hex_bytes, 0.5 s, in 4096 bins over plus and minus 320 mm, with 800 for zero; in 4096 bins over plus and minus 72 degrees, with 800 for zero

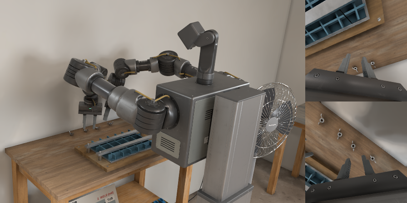R -190 731 1776, -23 97 2, -4 -3 100, 34. L -255 732 1639, -5 100 6, -99 -4 -14, 34. Base. Camera 808, 3 33 94, 100 -8 0

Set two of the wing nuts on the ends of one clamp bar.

8917DE8B77FE83A8A5B156F89AF8F27EA7B048DB01800800800
